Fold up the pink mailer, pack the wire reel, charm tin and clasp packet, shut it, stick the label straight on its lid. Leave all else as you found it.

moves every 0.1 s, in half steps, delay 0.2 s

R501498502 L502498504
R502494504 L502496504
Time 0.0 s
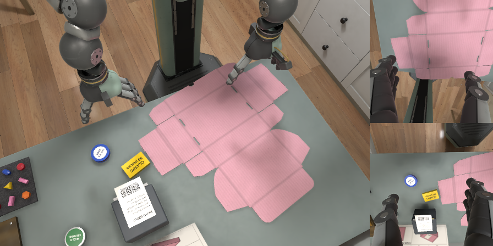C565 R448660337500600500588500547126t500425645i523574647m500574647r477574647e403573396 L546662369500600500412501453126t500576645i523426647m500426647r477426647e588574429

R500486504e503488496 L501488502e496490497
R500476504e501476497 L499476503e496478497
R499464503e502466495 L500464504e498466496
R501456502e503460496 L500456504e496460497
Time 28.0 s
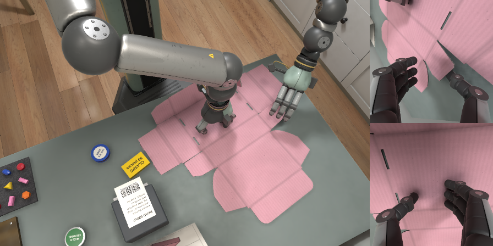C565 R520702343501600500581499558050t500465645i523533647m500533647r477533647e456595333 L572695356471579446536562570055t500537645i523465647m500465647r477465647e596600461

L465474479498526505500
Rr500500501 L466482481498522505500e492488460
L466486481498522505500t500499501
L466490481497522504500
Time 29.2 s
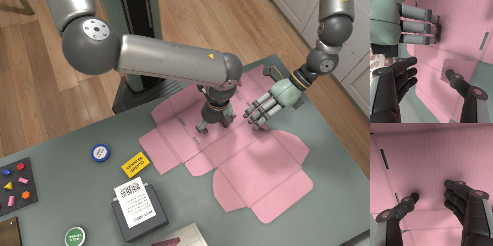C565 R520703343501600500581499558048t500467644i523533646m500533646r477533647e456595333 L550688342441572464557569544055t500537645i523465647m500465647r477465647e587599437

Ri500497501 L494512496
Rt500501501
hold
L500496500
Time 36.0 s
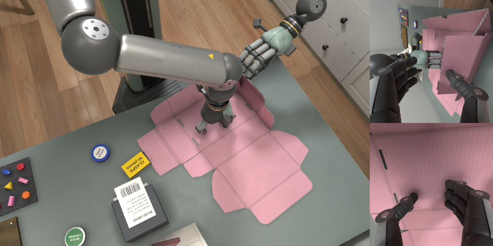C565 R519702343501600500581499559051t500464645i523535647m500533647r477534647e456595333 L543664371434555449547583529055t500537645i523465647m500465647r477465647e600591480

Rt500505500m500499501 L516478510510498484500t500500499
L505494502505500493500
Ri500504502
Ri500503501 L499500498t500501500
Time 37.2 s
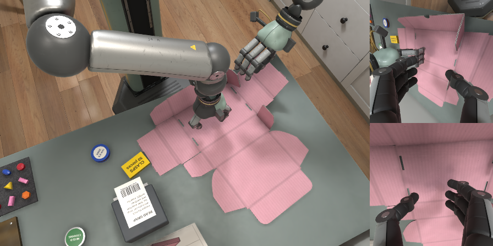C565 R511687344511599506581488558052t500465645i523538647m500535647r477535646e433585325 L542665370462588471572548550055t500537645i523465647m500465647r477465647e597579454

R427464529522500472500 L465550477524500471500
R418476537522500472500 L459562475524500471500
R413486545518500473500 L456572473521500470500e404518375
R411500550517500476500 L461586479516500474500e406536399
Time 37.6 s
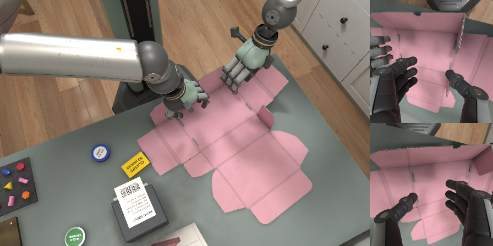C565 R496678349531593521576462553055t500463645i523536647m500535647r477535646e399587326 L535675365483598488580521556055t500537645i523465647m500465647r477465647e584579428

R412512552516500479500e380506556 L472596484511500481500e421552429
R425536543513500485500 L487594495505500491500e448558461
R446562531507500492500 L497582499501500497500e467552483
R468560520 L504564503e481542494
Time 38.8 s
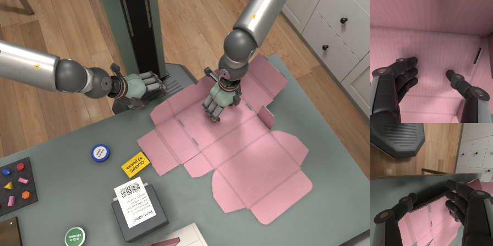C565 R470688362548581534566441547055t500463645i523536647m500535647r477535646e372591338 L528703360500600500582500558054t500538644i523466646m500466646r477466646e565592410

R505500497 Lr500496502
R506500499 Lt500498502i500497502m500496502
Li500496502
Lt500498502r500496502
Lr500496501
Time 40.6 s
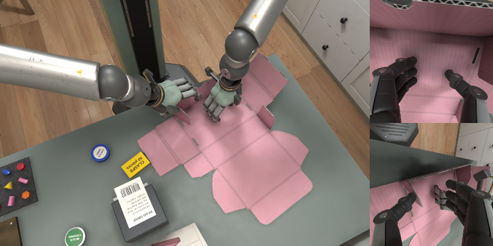C565 R498683356548581534566441547056t500461645i523536647m500535647r477535646e397594327 L528703361500600500582500558054t500536645i523464647m500464647r477464647e565592411

R505516542 Lm500497500
R500506513 Lt500502500i500498500
R499502503
hold
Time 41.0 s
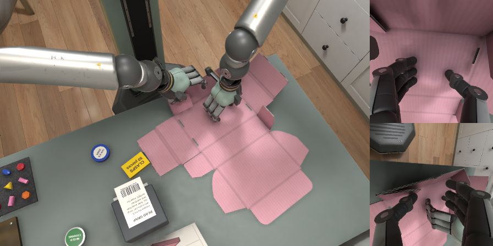C565 R501687367548581534566441547054t500464645i523536647m500535647r477535646e400597327 L528703361500600500582500558054t500536645i523464647m500464647r477464647e565592411

Lr500496501
Rt500499500 L502516504
Lt500502501
R501502502
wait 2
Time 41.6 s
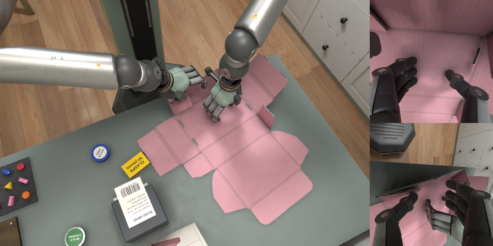C565 R501687367548581534566441547053t500464645i523536647m500535647r477535646e400598327 L528703361500600500582500558055t500537645i523464646m500464646r477465647e566592411

R500500500t500499500
Rt500498500
R500482491 Lm500498501
R498448472500502500500
R495434449500510500500e471460501 Lt500503501
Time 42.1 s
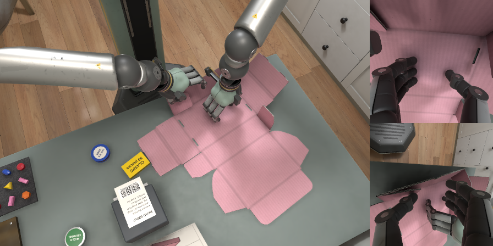C565 R501686366548581534566441547054t500463645i523536647m500535647r477535646e399597327 L528703361500600500582500558055t500537645i523464646m500464646r477465647e565592411

R492452428499522498500e461464506
R489476417501530497500
R487488413501534497500
R487494413501534497500t500501500
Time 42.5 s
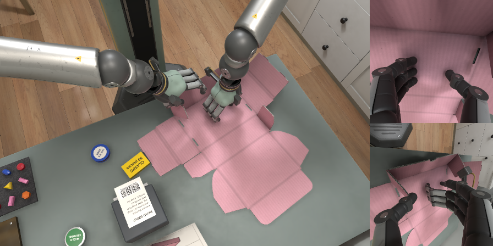C565 R499675351554580526572440536055t500463645i523536647m500535647r477535646e390590329 L528703361500600500582500558055t500537645i523464646m500464647r477465647e565592411

R489496412501536497500 Lr500495501
R492506410502532499500
R500522409500526500500 Lt500503501
R511538412499518498500
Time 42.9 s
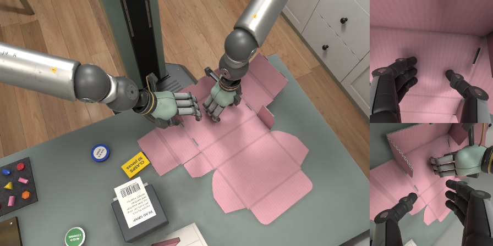C565 R496675332560579513577439516055t500463645i523536647m500535647r477535646e384590331 L528703360500600500582500558055t500537645i523464646m500465647r477465647e565592411

R517554421
R522562425e554520483 Li500498501
R523566424498502501500 Lr500494501
R520552439 Lm500497501
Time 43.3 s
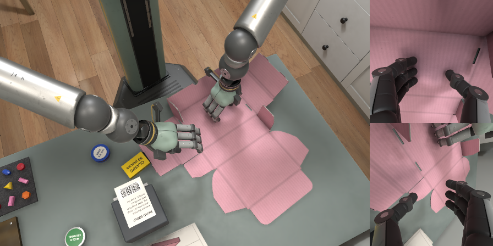C565 R499686313561579508578438510054t500463645i523536647m500535647r477535646e391594329 L528703360500600500582500558055t500537645i523464647m500465647r477465647e565592411

R509526473
R502504495500500500500
R501498502
hold
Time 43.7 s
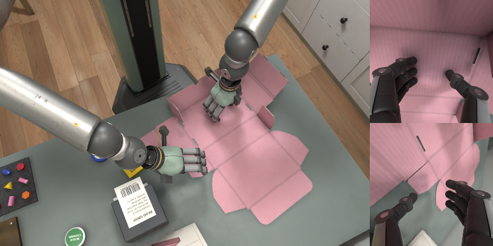C565 R501693305561579508578438510054t500463645i523536647m500535647r477535646e398597328 L528703360500600500582500558055t500537645i523464647m500465647r477465647e565592411

R507510501 L502518504
R513530500 L502522504
R519536502
R523522507
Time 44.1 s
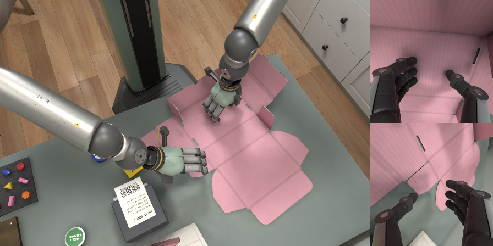C565 R503696305561579508578438510054t500463645i523536647m500535647r477535646e400599328 L528703360500600500582500558055t500537645i523465647m500465647r477465647e565592411

R521502506
R514500506t500499500
R512502506 Lt500501501
Rt500502500
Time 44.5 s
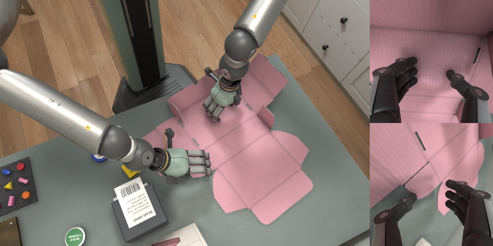C565 R505698305561579507579439510056t500462645i523536647m500535647r477535646e403600328 L528703360500600500582500558056t500539645i523465647m500465647r477465647e565592411

Rt500503501
R507498505 Lt500500501
R508488507t500504501 Lm500496501
R509474509t500505500 Li500497501
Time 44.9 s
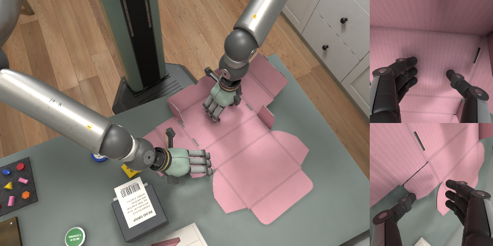C565 R505697305560580507579439510058t500460645i523536647m500535647r477535646e403600327 L528703360500600500582500558056t500539645i523465647m500465647r477465647e565592411

R512460510t500507500 Lt500499501
R516456515
R521456521t500509499 Lr500494500
R513468514t500509499 Li500497500m500496500
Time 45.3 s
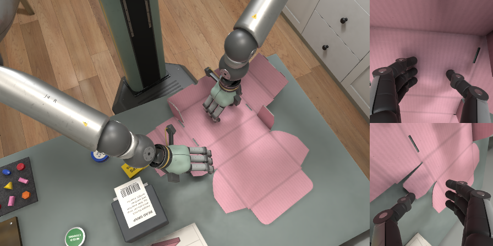C565 R506691306560579507579439510058t500459646i523536647m500535647r477535646e401597327 L528703360500600500582500558056t500538645i523465647m500465647r477464647e565592411

R489490496t500509499 Lt500499500
R472524483e488502503 Lt500498500
R470560484t500499500 Lr500498501
R486566494t500496500 Lt500497500i500500501m500500501r500500501
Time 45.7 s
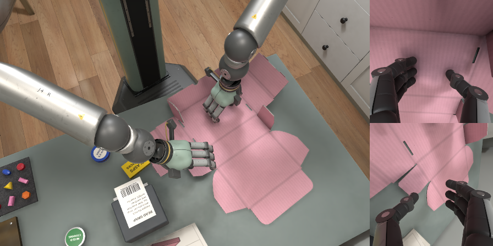C565 R505689306561579508578439510050t500467645i523536647m500535647r477535646e400596327 L528703360500600501582499558056t500537645i523463646m500464646r477461646e565592410

R507538505 Lt500494499i500503500m500503500r500503500
R519502511 Lt500491499i500504500m500504500r500504500
R517478512 Lt500491499
R517462512500494500500t500499500
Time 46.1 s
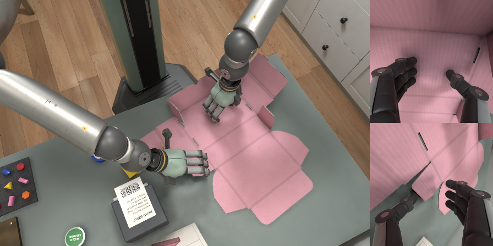C565 R504697306561579508578438510054t500464645i523536647m500535647r477535646e402600328 L528703360500600500582500558056t500538645i523464646m500465646r477462646e565592411

R525450519503480496500t500499500
R531454527505472496500 L503522505
R533468526505474497500
R529480524505478497500 Lt500492499
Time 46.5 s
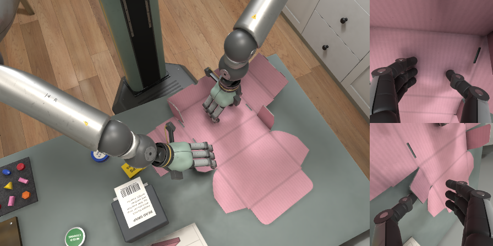C565 R509688310561577516575436519055t500462645i523536647m500535647r477535646e404596326 L528703360500600500582500558055t500538644i523465646m500465646r477462646e565592410

R529484524505478496500 Li500502500m500502500
R529488524503478496500 Lt500493499r500502500
R529494524504478498500t500501501e547492495 Lt500494500
R529500524505478497500e551494495
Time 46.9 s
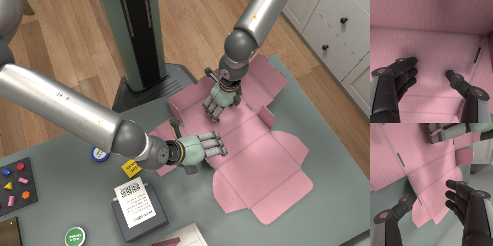C565 R515684315559575529569434529055t500462645i523536647m500535647r477535646e411595325 L528703360500600500582500557054t500537644i523465646m500465646r477463646e565592411

R530502525505478496500
R534508528503480496500t500501500
R543522533502484499500
R548536535502490499500
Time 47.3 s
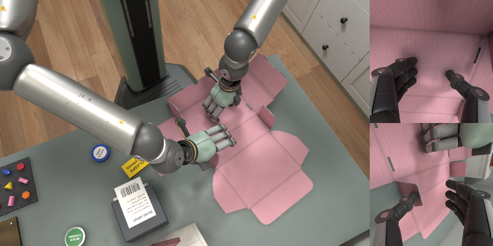C565 R522685321556573541562431538055t500462646i523536647m500535647r477535646e421595325 L528703360500600500582500557054t500537644i523465646m500465646r477463646e565592410

R542548531502496499500
R528544522
R513524509
hold
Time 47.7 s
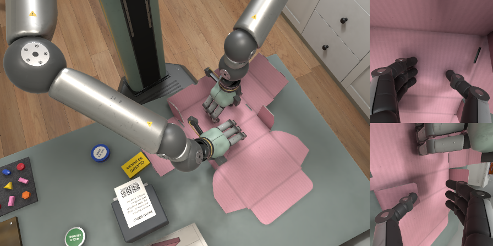C565 R530694327554572544560431540055t500463645i523536647m500535647r477535646e432601327 L528703360500600500582500557054t500537644i523465646m500465646r477463646e565592410

hold
R496456497t500499500i500501500m500501500r500501500
R491414491497498499500t500495499i500504500m500505499r500504500
R482410482493490495500t500491500i500508500m500508500r500508500
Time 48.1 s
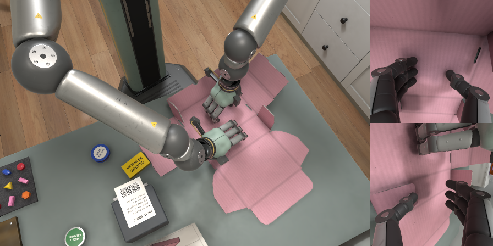C565 R530691327554572544560431540054t500464645i523536647m500535647r477535646e431600327 L528703360500600500582500557054t500537644i523465646m500465646r477463646e565592410

R472436478488480493500t500489500i500510500m500510500r500510500
R467464474481472489500t500488500i500511500m500511500r500511500
R465482470478466486500t500488500i500511500m500511500r500512500e497460495
R463492469477464485500t500487500i500512500m500512500r500512500e498468496
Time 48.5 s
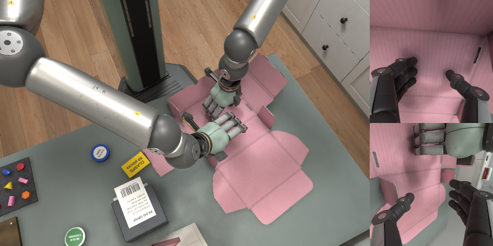C565 R525677323553573544552431551071t500455645i523544647m500544647r477544647e425592324 L528703360500600500582500557054t500537644i523465646m500465646r477463646e565592410

R466496472475462481500t500487500i500512500m500512500r500512500
R472504478475462481500t500486500i500512500m500512500r500511500
R479506484476462478500t500488500i500511500m500511500r500511500
R482512491480464476500t500490500i500511499m500511499r500511499
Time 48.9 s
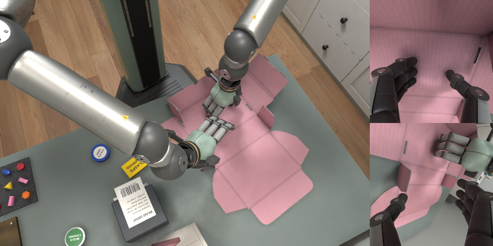C565 R517675316550574545522439577104t500439645i523560647m500560647r477560647e423584324 L528703360500600500582500557054t500537644i523465646m500465646r477463646e565592410

R486516494481462474500t500491500i500509500m500509500r500510500
R489520496481462474500i500507500m500507500r500507500
R493522499481462474500t500495499
R496524502482464473500
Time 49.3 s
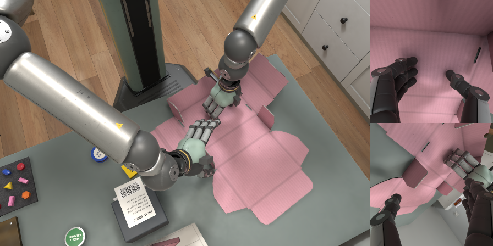C565 R513679314550572548487451586126t500427645i523573647m500573647r477574647e423584324 L528703360500600500582500557054t500537644i523465646m500465646r477463646e565592410

R497524504483464475500t500498500
R497526504483464475500
R497526504484462472500
R497526504484462472500
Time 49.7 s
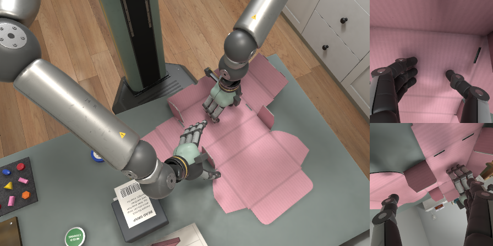C565 R512683314550569552458466584126t500425645i523575647m500574647r477574647e426587324 L528703360500600500582500557054t500537644i523465646m500465646r477463646e565592410

R498524505485466474500
R499514503489480483500
R501506502
hold
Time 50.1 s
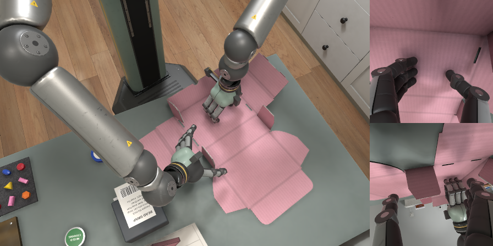C565 R511689315549565558432487572126t500424645i523574647m500574647r477574647e431592325 L528703360500600500582500557054t500537644i523465646m500465646r477463646e565592410

hold
Ri500507497m500507497r500507497
Ri500517491m500517491r500518491
Ri500517490m500517490r500517490
Ri500517489m500517489r500517489
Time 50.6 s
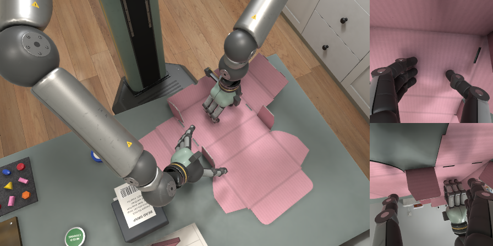C565 R511689315549565558432487572126t500424645i523581644m500581644r477582644e431592325 L528703360500600500582500557054t500537644i523465646m500465646r477463646e565592410

Ri500516488m500515488r500514489
Rm500511491r500511491
Rm500507494
hold
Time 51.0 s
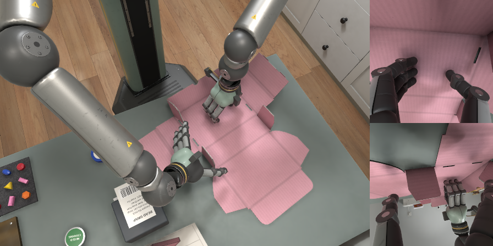C565 R511689315549565558432487572126t500424645i523601630m500600631r477600631e431592325 L528703360500600500582500557054t500537644i523465646m500465646r477463646e565592410

hold
R495512509501498497500
R491526518504498494500
R490534520505500493500
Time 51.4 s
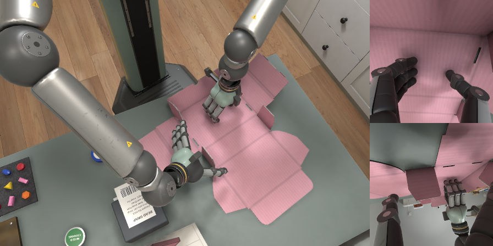C565 R511690316549565558431488572126t500424645i523603628m500604628r477603628e431593325 L528703360500600500582500557054t500537644i523465646m500465646r477463646e565592410

R489530519505500493500
R488516521505500496500
R486500527505500496500
R483484535505500493500
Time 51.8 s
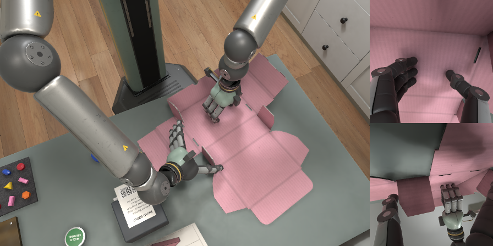C565 R508696320552560561431488571126t500424645i523603628m500604628r477603628e428598326 L528703360500600500582500557054t500537644i523465646m500465646r477463646e565592410

R478476546508500489500t500499499
R473474553511502486500t500498499
R470476557512502483500
R473482553510504484500t500502501
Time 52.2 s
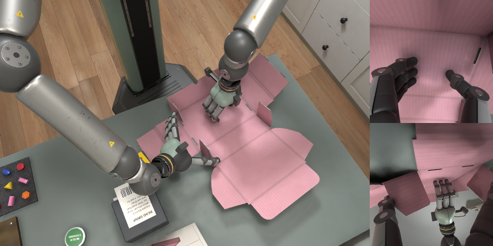C565 R504691327558552563431491572126t500417641i523603628m500604628r477603628e417596325 L528703360500600500582500557053t500537644i523466646m500466646r477463646e565592410

R477486549507506488500 Lt500496500r500501501
R476490547505506491500 Lt500497500i500500501m500500501
R476498547504508494500t500503502
R476506547501510497500t500502501 Lt500498501i500499501r500500501
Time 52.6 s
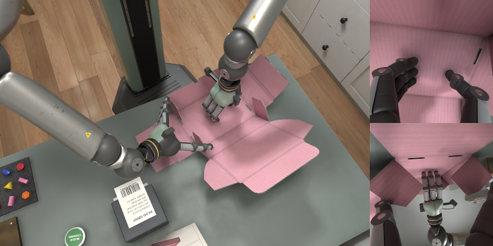C565 R499687337566543562433496574126t500415640i523603628m500604628r477603628e404597327 L528703360500600500582500557053t500537644i523466646m500466646r477463646e565592410

R479514548499510498500
R482524549498512496500t500502501 Lm500499501
R487530546496516497500t500501501 Lt500499501
R498528532493522499500
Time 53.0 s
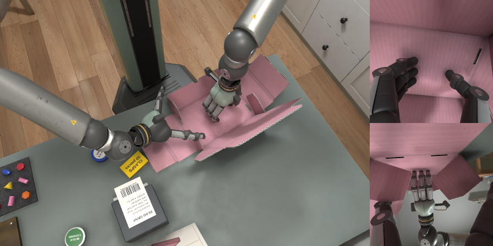C565 R495689346572541555439501579126t500414639i523603628m500604628r477603628e394598329 L528703360500600500582500557053t500537644i523466646m500466646r477463646e565592410

R508522516494524501500
R508514507498514501500
hold
hold
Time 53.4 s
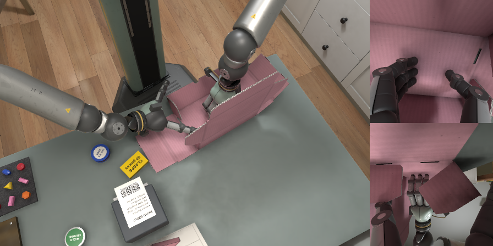C565 R495692351580543542451507587126t500414639i523603628m500604628r477603628e389601332 L528703360500600500582500557053t500537644i523466646m500466646r477463646e565592410

hold
Ri500495504m500494505r500495504 Lt500500501
Ri500486510m500484512r500485511
Ri500484512m500484512r500484512
Ri500483511m500483511r500483511
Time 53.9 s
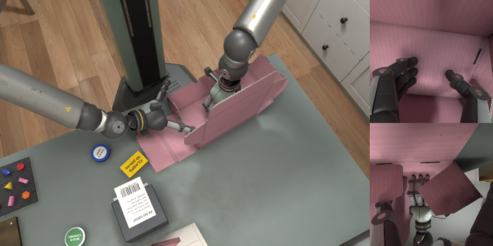C565 R496692351580543542451508587126t500414640i523601631m500601630r477600630e389601332 L528703360500600500582500557053t500537644i523466646m500466646r477463646e565592410

Ri500482509m500482509r500482509
Ri500482508m500482508r500482508
Ri500482507m500482508r500482507
Rt500501500i500481506m500481507r500481506
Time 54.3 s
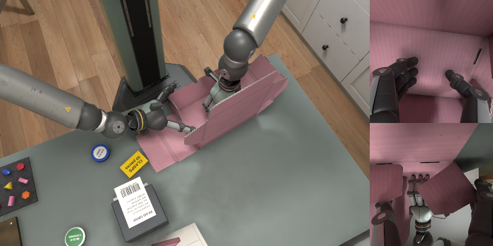C565 R495692351580542542451507587126t500414640i523579644m500582643r477579644e388601332 L528703360500600500582500557053t500537644i523467646m500466646r477463646e565592410

Ri500481505m500481506r500484504
Ri500484503m500481505r500488502
Ri500490501m500481504r500492501
Rm500481502r500493500
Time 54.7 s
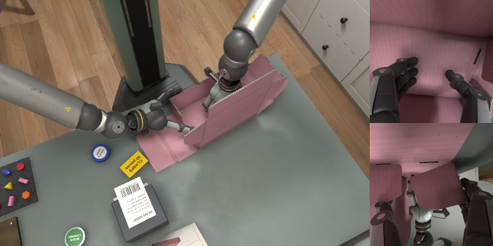C565 R496692351580543542451507587126t500415640i523557651m500564650r477558651e389601332 L528703360500600500582500557053t500537644i523467646m500466646r477463646e565592410

L504520505
Ri500496499m500492500r500495499 L503488507
Ri500496499m500498500r500495499 L505444511498498501500
Ri500496499m500501500r500494499 L506406517492498502500i500499500m500499500r500502500
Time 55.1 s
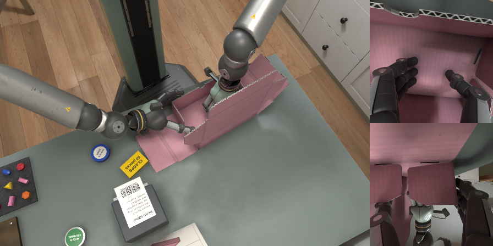C565 R496692351580542542451507587115t500414639i523550652m500547652r477550651e389601332 L528703361500600500582500557053t500537645i523466646m500466646r477463646e565592411

Rt501500500i500495499r500494499 L509396531486500503500e558436541
Rt500501500i500495498m500496499r500494498 L514416538485500505500e559446554
Ri500495498r500494498 L511458523
L505490506499500503500
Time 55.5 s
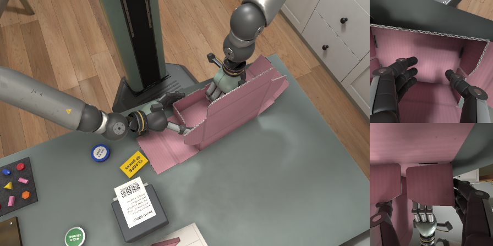C565 R496692350580543542451507587116t500413639i523544650m500547652r477544650e388601332 L530685365499600493582505558054t500537645i523465646m500465647r477464646e577580420

Ri500493498r500493498
Ri500492498r500491498
Ri500490498r500490498
Ri500489498r500490497
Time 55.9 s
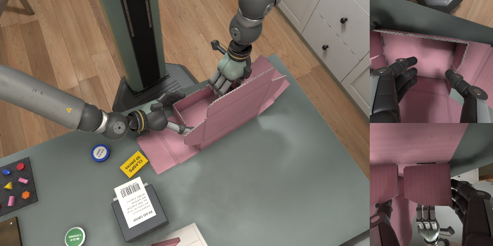C565 R496692350580543542451506587111t500414638i523541648m500543651r477539648e388601332 L531682366497600491581507558054t500537645i523465646m500465647r477464646e578579421

R502498504500500500500i500488497 L502498504
Ri500489497r500497498
Ri500504501r500507502
Rr500509503 L499500503
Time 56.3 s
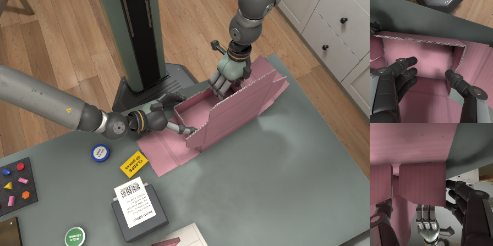C565 R496692351580543542451507587111t500414639i523529645m500543651r477528645e388601332 L531682367497600491581507558054t500537645i523465646m500465647r477464646e578579421

Rr500508503
Rr500503501 L504490509496500502500
Ri500501500r500499500 L519466526491500504500
L536450542486500511500
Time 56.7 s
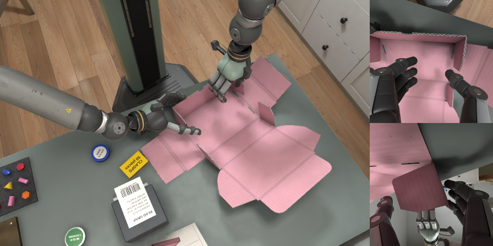C565 R496692350580542542451507587110t500415639i523534647m500543651r477536647e388601332 L531682367497600491581508558054t500537645i523465646m500465647r477464646e579578422

L557448554483500519500
Rr500499499 L570456562481500525500
L576464561478502528500e566504673
L573474558479502530500
